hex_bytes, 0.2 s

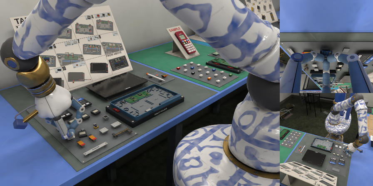R -185 399 575, 26 93 24, -25 -18 95, 5, tips 0 -15 132, 8 6 133, -5 3 131. Base. Camera 419, 0 45 89, 100 1 0

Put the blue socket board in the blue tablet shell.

755860774800800800FE7800800800800800800800800800800800800
